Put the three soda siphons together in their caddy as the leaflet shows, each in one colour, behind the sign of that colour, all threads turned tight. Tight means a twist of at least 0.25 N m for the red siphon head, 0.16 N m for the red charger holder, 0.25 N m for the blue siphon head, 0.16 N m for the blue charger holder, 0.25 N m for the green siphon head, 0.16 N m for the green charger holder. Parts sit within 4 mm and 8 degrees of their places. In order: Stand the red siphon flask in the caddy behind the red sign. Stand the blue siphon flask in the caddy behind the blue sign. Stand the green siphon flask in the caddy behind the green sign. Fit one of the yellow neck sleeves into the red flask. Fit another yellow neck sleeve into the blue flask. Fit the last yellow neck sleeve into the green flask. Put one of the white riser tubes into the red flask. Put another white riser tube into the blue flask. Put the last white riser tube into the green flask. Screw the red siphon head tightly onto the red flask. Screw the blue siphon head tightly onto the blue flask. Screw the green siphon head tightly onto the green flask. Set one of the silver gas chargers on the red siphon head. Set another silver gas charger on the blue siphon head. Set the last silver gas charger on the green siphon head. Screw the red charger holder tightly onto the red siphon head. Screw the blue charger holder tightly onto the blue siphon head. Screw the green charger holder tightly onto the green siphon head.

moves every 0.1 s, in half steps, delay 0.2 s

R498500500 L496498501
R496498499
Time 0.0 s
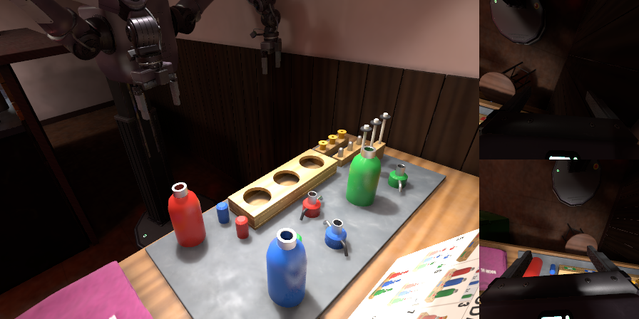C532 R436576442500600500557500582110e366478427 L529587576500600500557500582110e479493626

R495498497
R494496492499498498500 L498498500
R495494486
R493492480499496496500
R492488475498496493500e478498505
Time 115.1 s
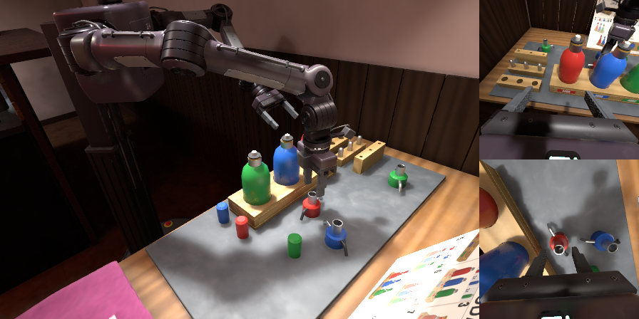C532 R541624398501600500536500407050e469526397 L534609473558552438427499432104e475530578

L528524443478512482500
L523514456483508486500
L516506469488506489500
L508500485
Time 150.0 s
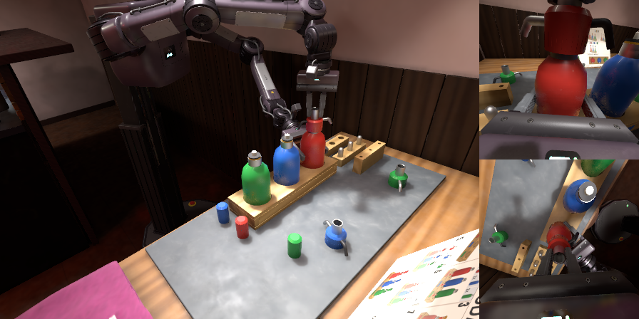C532 R550590444500600501409499542024e473512452 L552622440537521410407500462079e505560559

R496500499500606498500e503510505
R496500499500606498500e501506502
R494500501499604498500e502508500
R494500501499604498500e502512507
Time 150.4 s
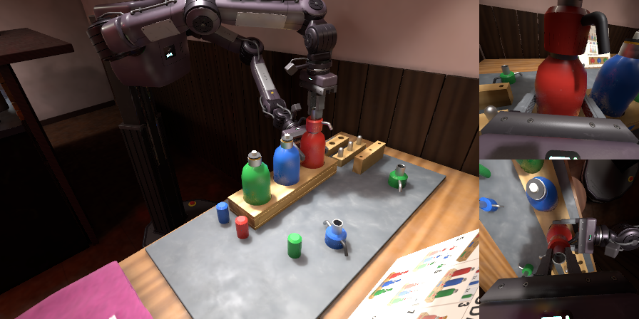C532 R550590445499600500467499594024e473512453 L552623440537521409407500462079e505560559

R496500501500602498500e502510509
R496500501500584498500
R494500501499562498511e502510509
R496500501499536498500
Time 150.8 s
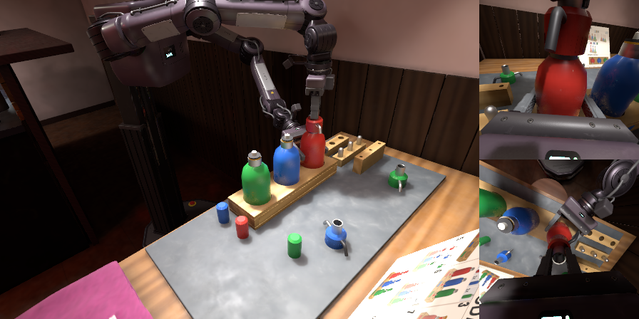C532 R550590444500600500545500590024e473513453 L552623440537521409407500462079e505560559

R494498501500512498500
hold
R494500501
hold
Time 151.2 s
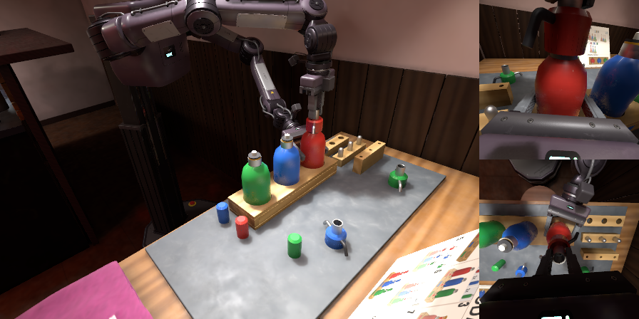C532 R550590444500600500569500572033e473513453 L552623440537521409407500462079e505560559

R491498502500492500533
R491498502500454500500
R491498502498414500500
R490498500498398500500
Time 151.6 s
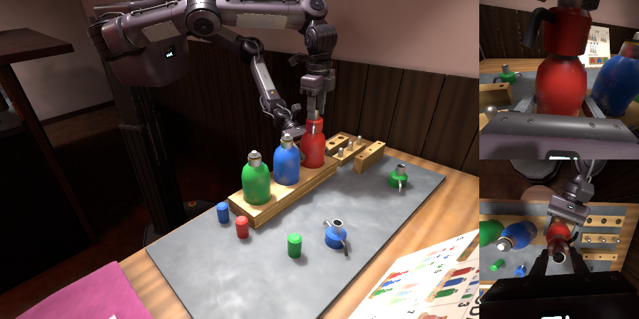C532 R551590444500600500567500574049e473513453 L552623440537521409407500462079e505560559

R492500500500394500500
R494500501500394500500e501502504
R494498501500394500500e504514507
R494500501500394500500e506518508
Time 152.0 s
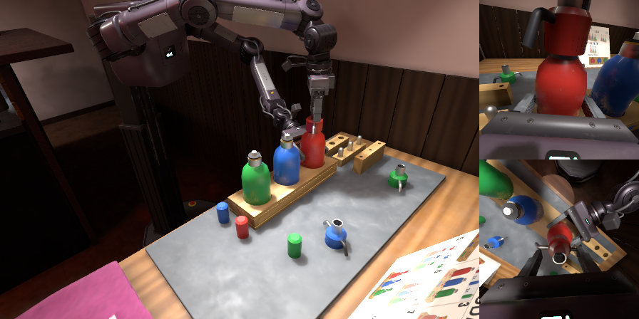C532 R550590444500600500500500600068e472507451 L552623440537521410407500462079e505560559

R493498502500394500500e505512505
R493498502500394500500e504510507
R494498501500394500500e504510507
R494500501500394500500e504510507
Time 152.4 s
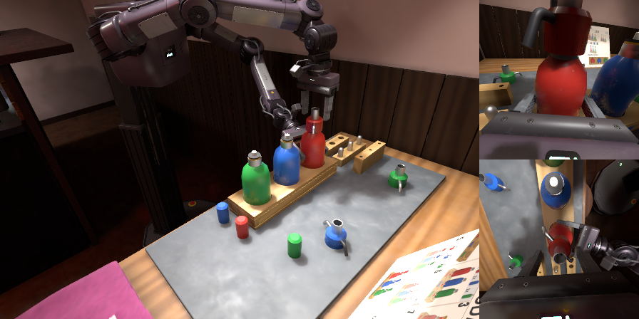C532 R550590444500600500427500569068e472507450 L552623440537521409407500462079e505560559

R494500501500394500500e504512507
R494498501500394498500e504512507
R494498501500394498500e504510507
R494498501498394500500e504510507
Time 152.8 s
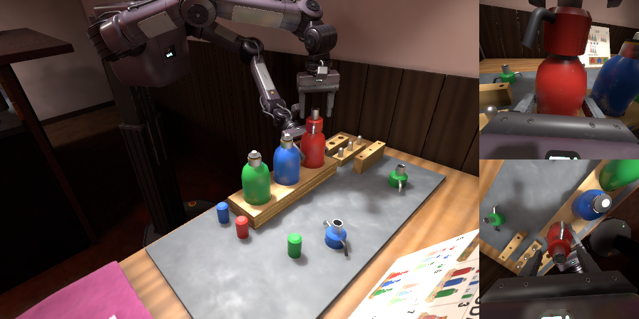C532 R550590444500600500400500494068e472507450 L552623440537521410407500462079e505560559

R493500502498394500500e504510509
R495498503500394500500e505512512
R494498501500394500500e504510507
R494498501500394500500e505512505
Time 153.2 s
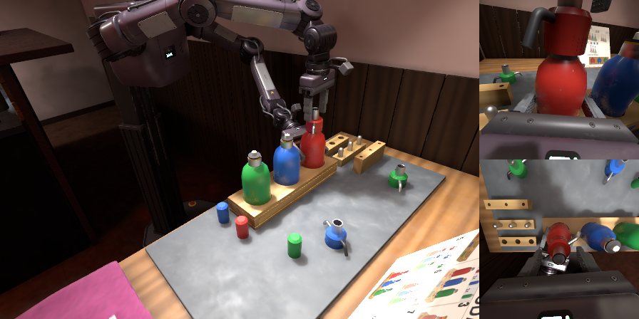C532 R550590444500600500429500430068e471507450 L552623440537521410407500462079e505560559

R494500501500394500500e506514510
R494500501500392500500e504512507
R494498501500396500500e503510503
R494498501500414500500e503506505
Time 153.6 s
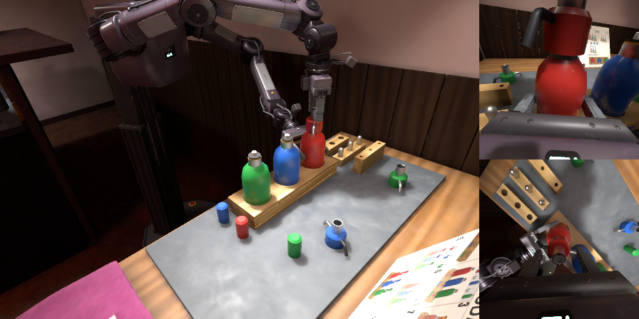C532 R550590444500600500513500401068e472507451 L552623440537521410407500462079e505560559

R494498501500436500500e504510507
R494498501500466500500
hold
hold
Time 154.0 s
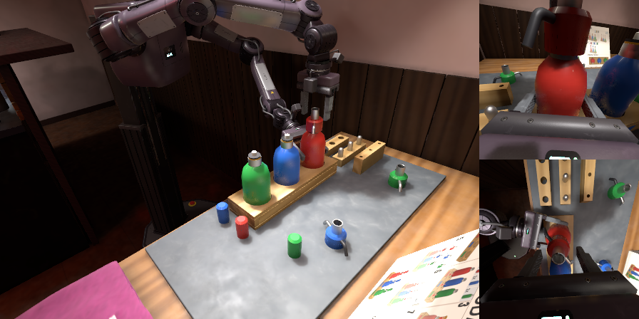C532 R550590444500600500571500430068e471506450 L552623440537521410407500462079e505560559

R493516502
R493532502e510534502
R494538501e512542503
R494532499e511542507
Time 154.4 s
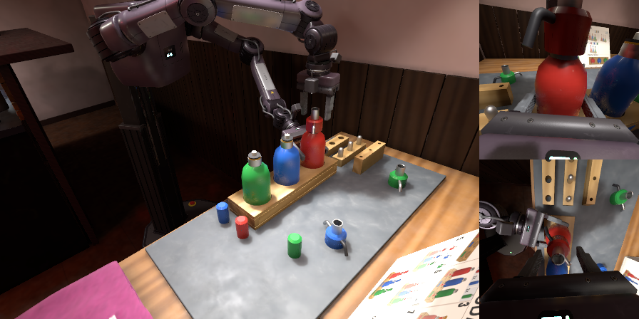C532 R550591445500600500574500433068e472507450 L552623440537521409407500462079e505560559

R494518501e508530508
Re506516510
hold
R493498502500500498475
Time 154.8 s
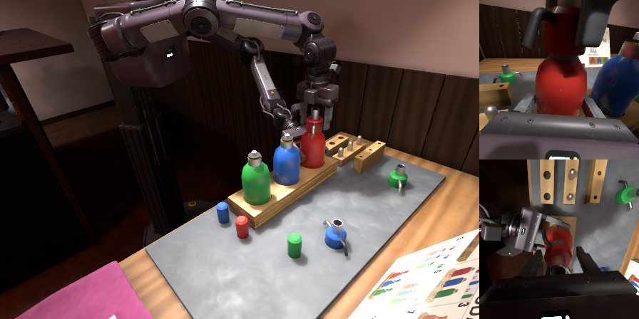C532 R550599444500600500574500433068e473513450 L552623440537521410407500462079e505560559

R494500501
R492498498500500500500
hold
hold
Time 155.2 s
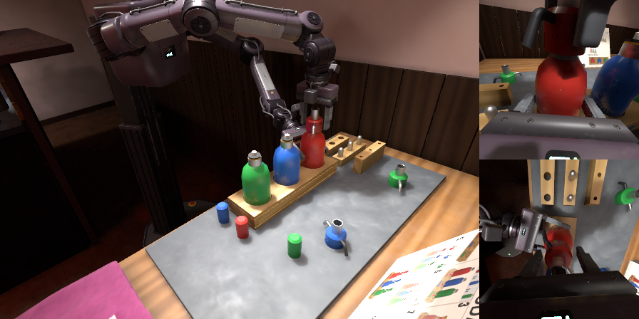C532 R550598445501600501574500433068e473513449 L552623440537521410407500462079e505560559

hold
hold
hold
R494500501498506500500
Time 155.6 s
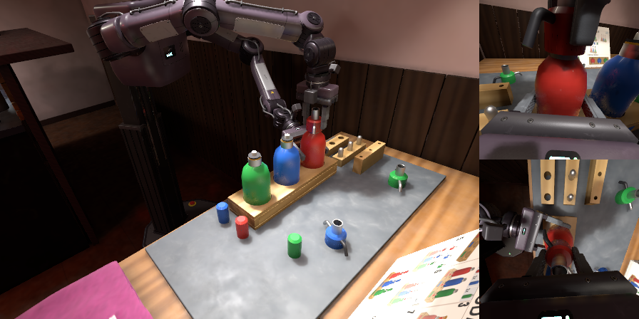C532 R550598444500600501574500433050e473513450 L552622440537521410407500462079e505560559

R494500501498540500490
R494500501500578500500
R494500501500594500500
R494500501500596500500e506524516
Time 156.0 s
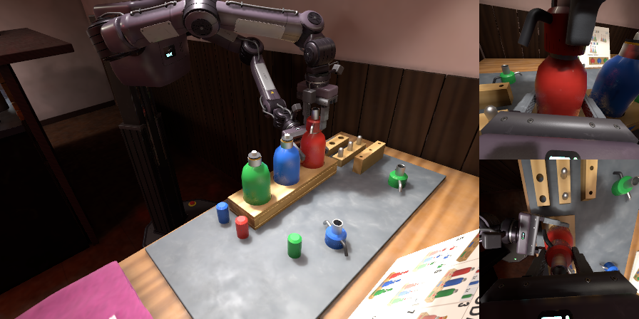C532 R550598444500600500558500419050e473514450 L552622440537521410407500462079e505560559

R493500502499596498500e500512508
R493500502500596498500e501510504
R494500501500596498500e502512507
R494500501500596498500e500510508
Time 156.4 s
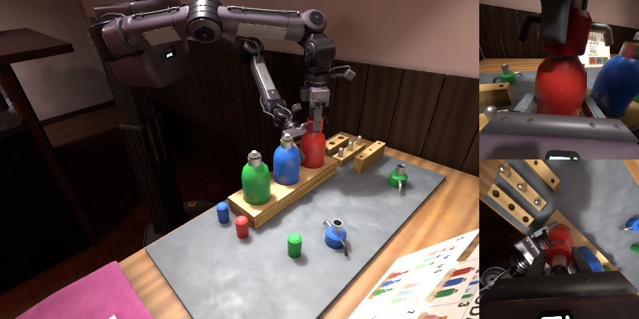C532 R550598445500600500488500401050e474517452 L552622440537521409407500462079e505560559

R496500501500596498500e502512509
R496500501500594498500e502512509
R495500503500578498500e501508506
R495500503500560498500e501504502
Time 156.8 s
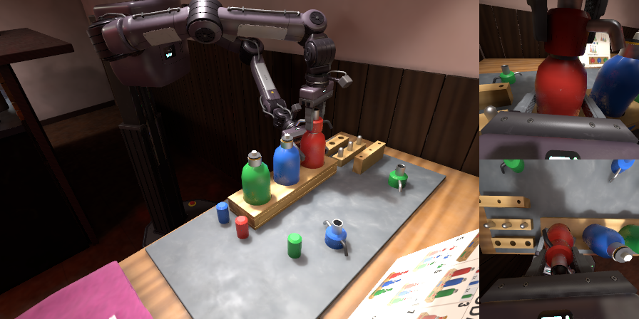C532 R550599444499600500424500435050e474518452 L552622440537521410407500462079e505560559

R496500501500552498500
R496500501500552498500e501506504
R493500502500556498500
R493500502500552498500e503510503
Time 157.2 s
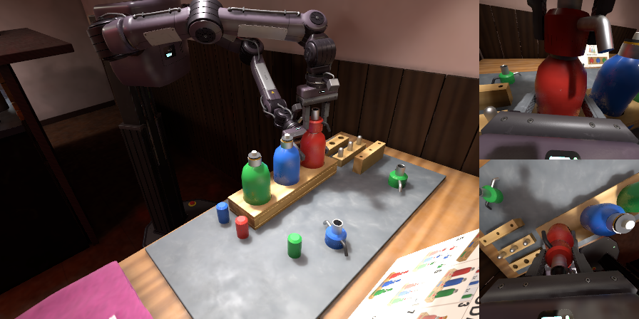C532 R550599444499600500403499475050e474518453 L552622440535521409407500464079e505560559

R494498501500534498500
hold
R493498502500508498500
hold
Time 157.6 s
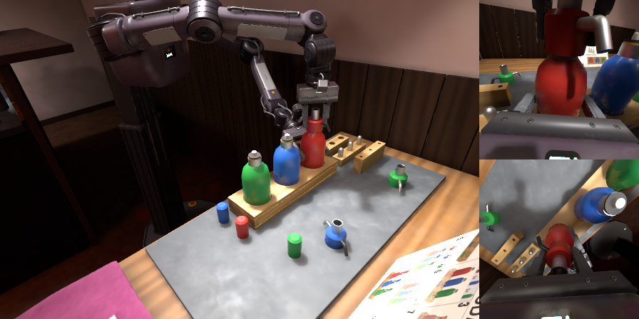C532 R550599444500600500400500501049e474518452 L552622440535521409407500464079e505560559

hold
R495498503502504499519 L498496500500496500526
hold
R495498503500504498500
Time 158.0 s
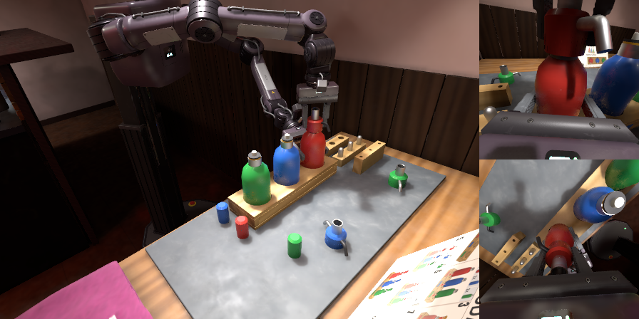C532 R550599444500600500400500502049e474518452 L552622440535521409407500464079e505560559

hold
hold
R491500502
R491496502 L497498505
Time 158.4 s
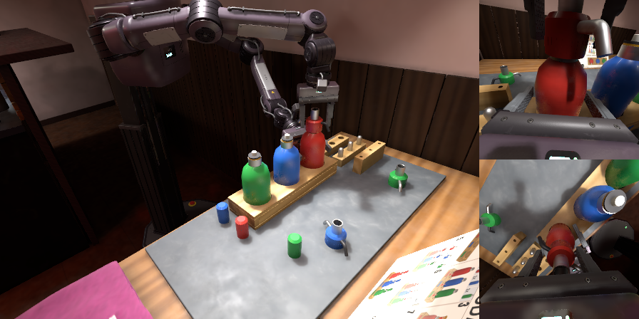C532 R551598444500600500400500504068e474518453 L552622440536520409407499463105e505560559

R492476500 L488494522
R492450500e499476506 L481488543
R491426504e494456509 L474484566
R489416502500498500482e491448512 L467480576
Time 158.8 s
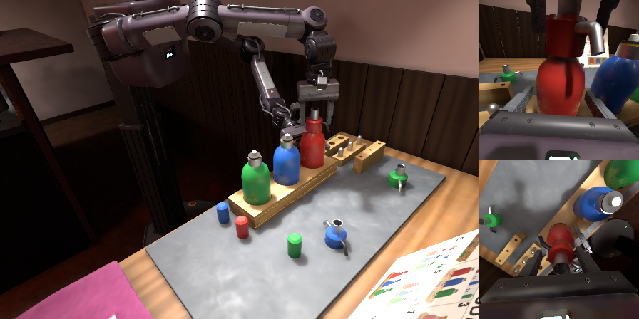C532 R551595444500600500400500504068e474517452 L550622443536521409407500463105e506560561

R487434493494488501500 L462482565500498500500
R486462482488476499500 L458484539
R487484470488470499500 L441492506500496500500e500496508
R485496453486468499500 L427494478
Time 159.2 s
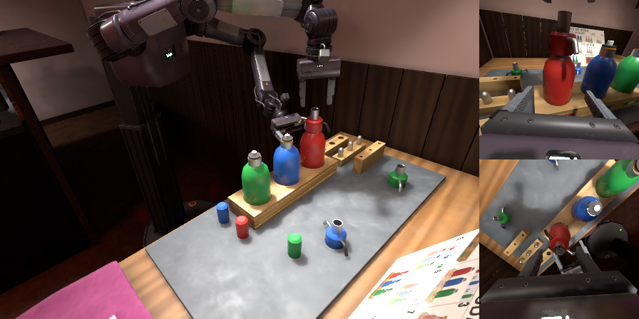C532 R550580444500600497400500497059e471505453 L543618458538521410408500461105e509554576

R479508441486468497500 L421496454500496498500
R476514437486468497500e482500446 L423498442500494498500
R478520431485468494500e484510440 L436500433500496500500
R479530427487468495500e479514435 L455504429500496500500
